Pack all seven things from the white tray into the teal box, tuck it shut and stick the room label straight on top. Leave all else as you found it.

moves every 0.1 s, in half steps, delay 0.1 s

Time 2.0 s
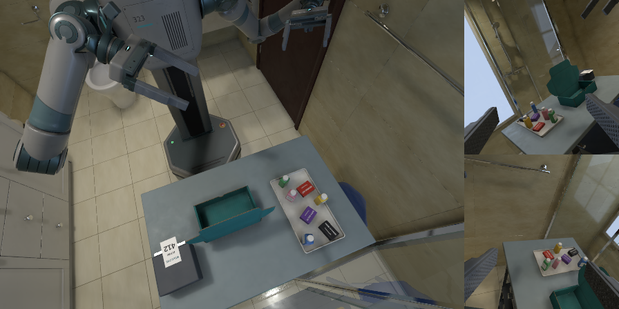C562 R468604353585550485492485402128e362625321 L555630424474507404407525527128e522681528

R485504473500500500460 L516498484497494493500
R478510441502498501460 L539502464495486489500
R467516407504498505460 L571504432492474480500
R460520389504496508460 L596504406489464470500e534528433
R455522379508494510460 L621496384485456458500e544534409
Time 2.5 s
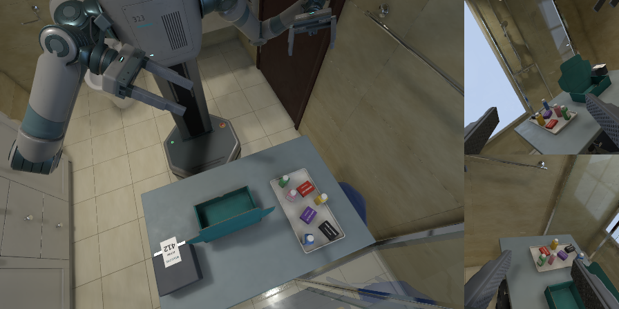C562 R465605343585552486493486401074e355628322 L563631418482506402407532519128e524682525

R454522376508492513461 L638484371482450449500e550538389
R454522376510492514500 L641464366482446439500e553536374
R454522376509492516500 L634442366478442429500e550534357
R454522376509494516500 L617408369476440415500e548532339
R454522376507494515500 L595376373474438404500
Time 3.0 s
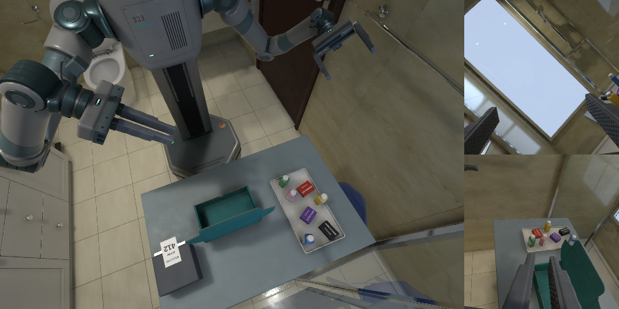C562 R457610318580560495500492400020e343630325 L589626392516493402426565483128e533689503

R453524378506494516500 L558346382472440396500
R454522376506494516500 L518326393470444392500
R454522376506494516500 L475320410470450392500
R455522379506494516500 L439322423470454392500
R455522379504494515500 L401328436470458392500
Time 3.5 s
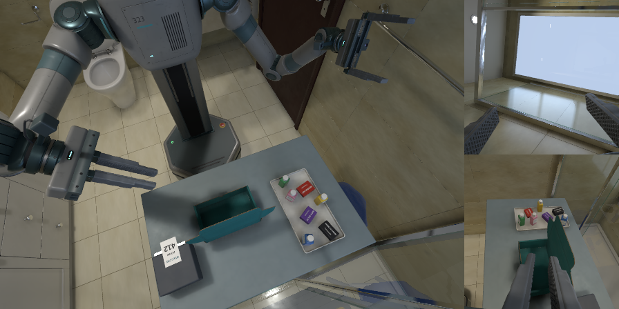C562 R448615293573569502505497400020e343625324 L597596369533455417497587451128e542692471

R457522380503496514500 L368338445471462390500
R460520389502498511500 L340356453471468390500
R466518406 L323376458470472392500
R477512438499500504500 L309404463472476393500
R486506468 L300430466472478396500
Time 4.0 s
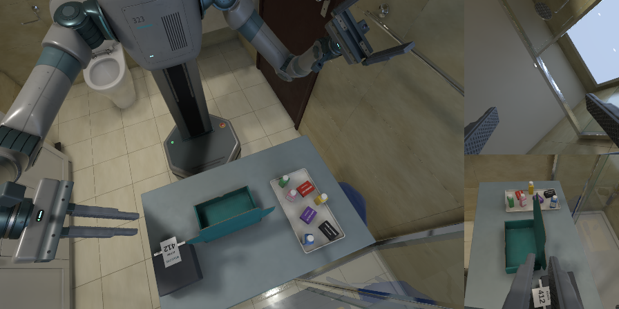C562 R440620270567574507509501400020e349617321 L570566357505424435566552445128e555681458

L294458467472480396500
L291482468474482394500
L291510465475484392500
L296538464476484391500e577370470
L307568459479486390500
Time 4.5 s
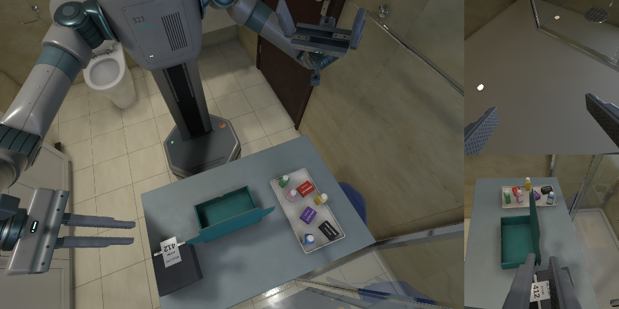C562 R439620267567574506509500400020e350616321 L529560350457427447587483453128e573661453

L320592458480486389460
L344614455481488390460
L371628455482488393460
L399640452484488394460
L430648449485488395460
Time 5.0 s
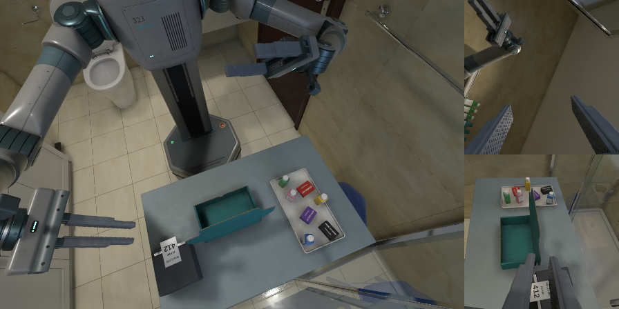C562 R439620267567574506508500400020e350616321 L496579341421465450554422468073e584635446

L454654447487488396486
L485660444490488396500
L515662443491486394500
L545660441493484391500
L580654441495482387500
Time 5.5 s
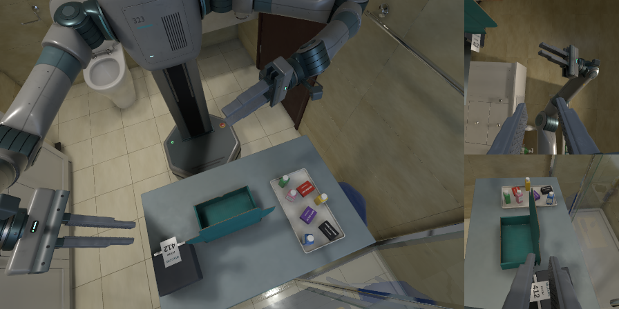C562 R439620267567574506508500400020e350616321 L489611329419520444491403478043e588609440

L614644440495480385500
L648624444498478384500
L676600449500476384500
L701570459502472385500
L716540469502468387500
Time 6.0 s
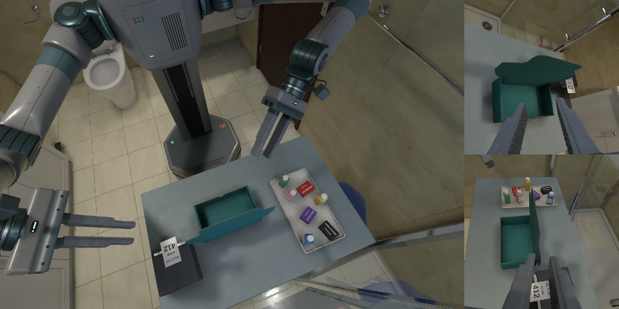C562 R439620267567574506508500400020e350616321 L514637318463567436428436475043e585587434

L721508483502466392500e481452472
L712482496502466402500e481454475
L667472504502472423500
L614472508502478448500
L559482507503488471500
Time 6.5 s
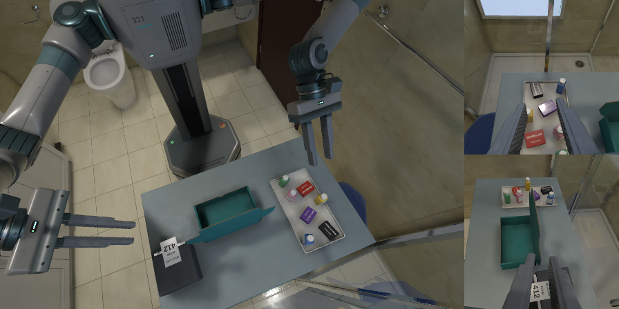C562 R439620267567574506508500400020e350616321 L555638315524572435410491457043e582577431

hold
L508496503
hold
hold
hold
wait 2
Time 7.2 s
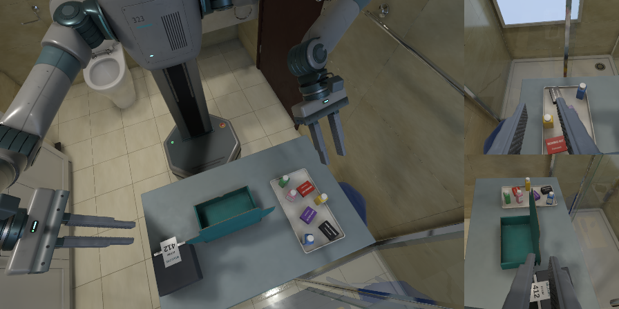C562 R439620267567574506508500400020e350616321 L560637316533570437412500453043e582576430

R499496504 L497498505
hold
hold
R498496503
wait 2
R499500502 L499500502
R499510502e508514498 L499510502e497510493
R499524502e508528498 L499524502e497524493
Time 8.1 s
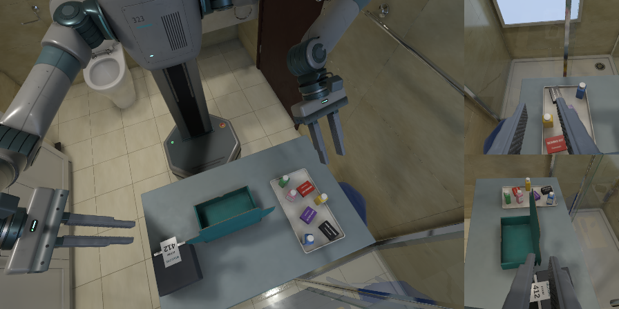C562 R439620268567574506508500400020e350616321 L560637316533571437412500453043e582576430

R501540503e508544498 L499540502e497540493
R501554503e506554499 L499552502e499554494
R501562503e504562501 L499562502e500562493
R498558503e504558501 L499558502e499560494
R498554503e506556499 L499554502e499558494
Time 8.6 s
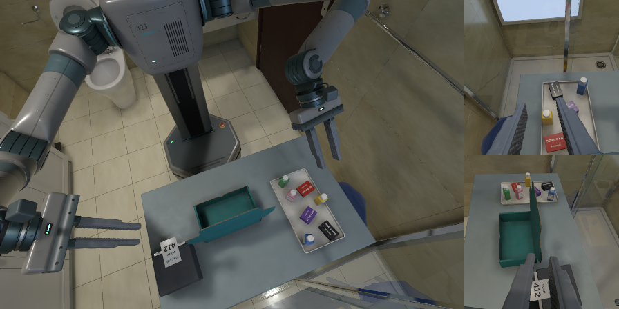C562 R439628268567574506508500400020e350624321 L560645316533571437412500453043e582583430

R498556503e506556499 L498554503e499558494
R499554502e506554499 L498552503e499556494
R499550502e506552499 L499550502e499554494
R499546502e506548499 L499548502e498552496
R499550502e506552499 L499552502e499554494
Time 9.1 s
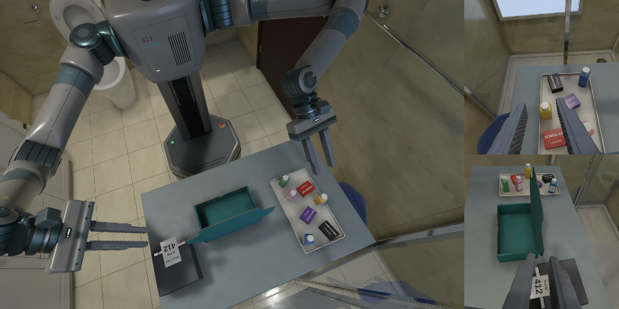C562 R439640268567574506508500400020e350635321 L560657316533571437412500453043e582594430

R499550502e506552499 L499550502e499554494
R499550502e506552499 L499550502e499554494
R501548503e506550499 L499548502e498552496
R499552504e506554499 L499552502e498556496
R498554503e506556499 L499554502e498558496
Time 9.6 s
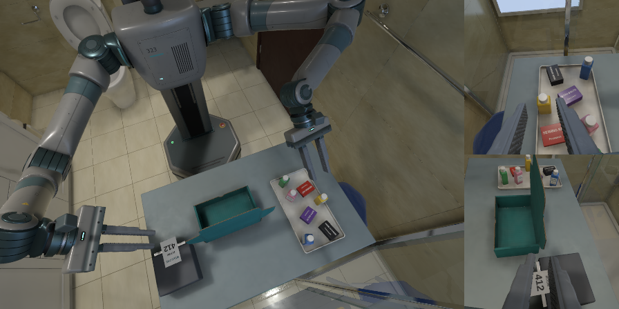C562 R439650268567574506508500400020e350646321 L560667316533571437412500453043e582605430

R498552503e506556499 L501550503e498558496
R499542502e507548497 L499540502e497550498
R499526502e507530497 L499526502
Re507514497
hold
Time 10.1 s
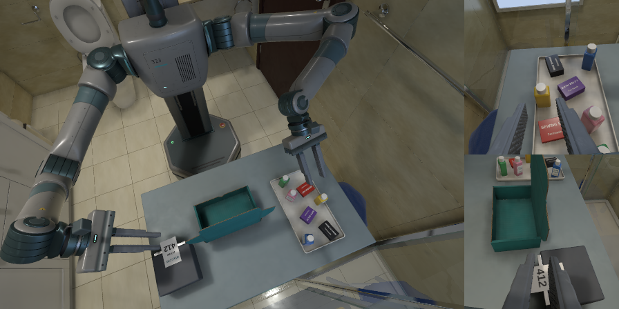C562 R439660268567574506508500400020e350656321 L560677316533571437412500453043e581615430

hold
hold
hold
hold
L510520490498506499500
L520540475498510499500
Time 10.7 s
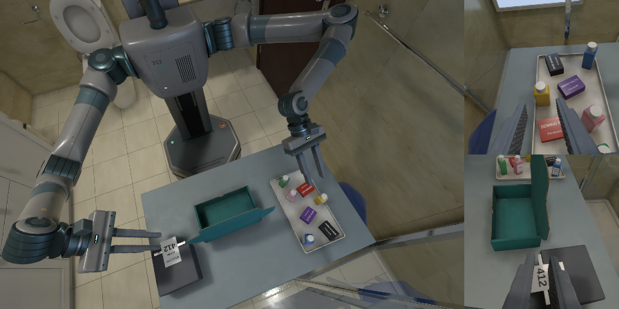C562 R439660268567574506508500400020e350656321 L560677316533571437412500453043e581616430

L528560459
L531566448
L525560449
L521548456
L511530474
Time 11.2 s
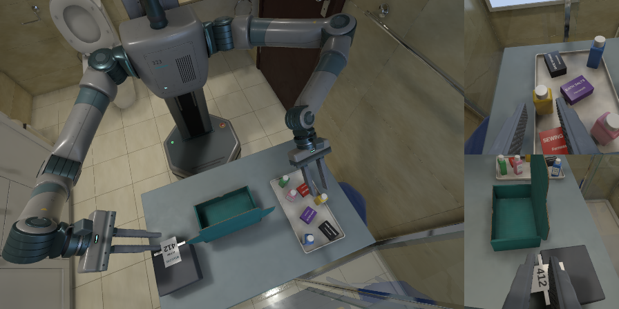C562 R439660268567574506508500400020e350656321 L565688308531570436410500457043e581622426

L506514487
Le496498492
hold
hold
L499498502500500500484
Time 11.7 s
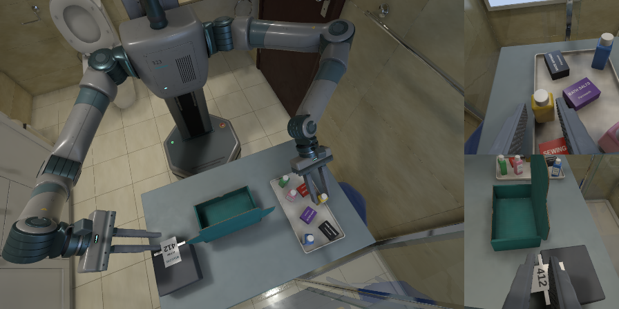C562 R439660268567574506508500400020e350656321 L566692304531570436410500457043e580624423

L499498502
hold
hold
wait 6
L499466502500500500497
L499430502500502500500
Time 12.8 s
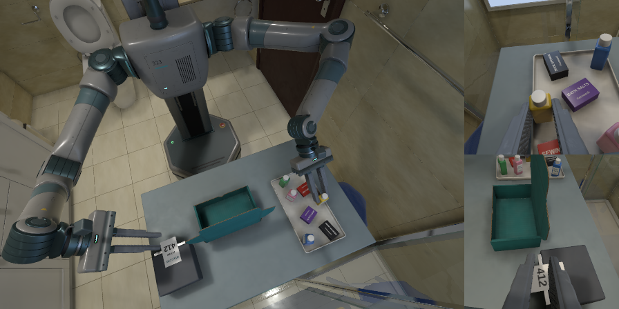C562 R439660268567574506508500400020e350656321 L566692304531570436410500457030e580624423

L486386503502508494500e492444509
L468364504507518486500e483426503
L431380505517540465500e470418487
L399414508525560447500e462420474
L382454509531578431500e454430458
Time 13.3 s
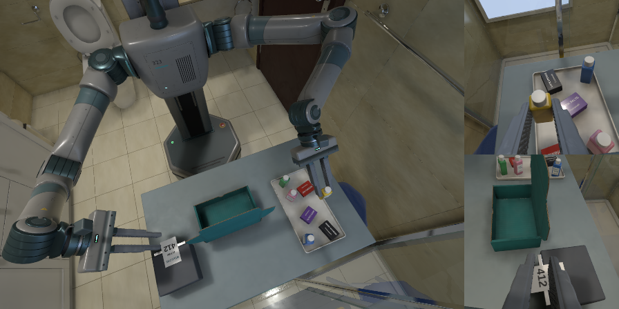C562 R439660268567574506508500400020e350656321 L562673304530570435406508466030e578613424

L379480509535586425500e450434453
L382496509536590420500e444440447
L383500507536590420500e440440446
L383504504536592420500e432442441
L384506500536592420500e424440438
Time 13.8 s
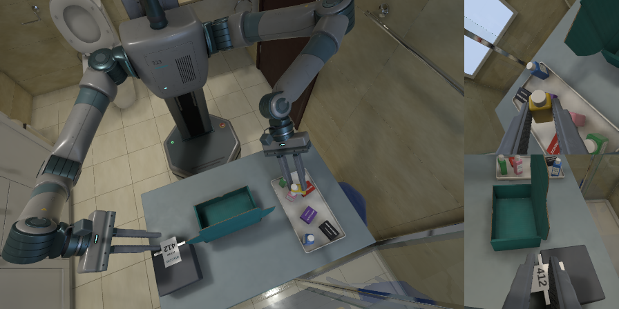C562 R439660268567574506508500400020e350656321 L539668306528570435421556526030e569599416

L385510494534592419500e416442435
R501498503 L387512488534592419500e407446431
L389514481534590419500e405458430
L389516477534590419500e412480427
L390518473534592419500
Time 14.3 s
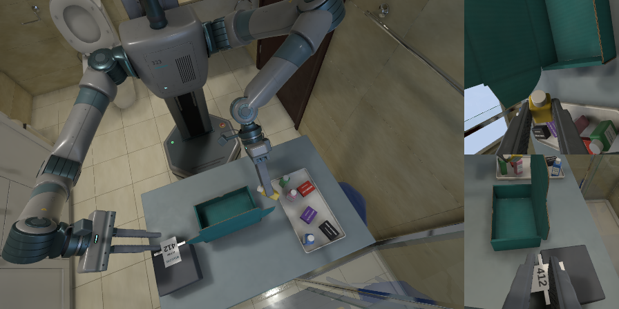C562 R439660268567574506508500400020e350656321 L516670304526571434492569572030e552587404

L392522469533592421500
L393522465531592420500
L391524461530592421500e402504430
L383528451528586424500e391516425
L376532443525578432500
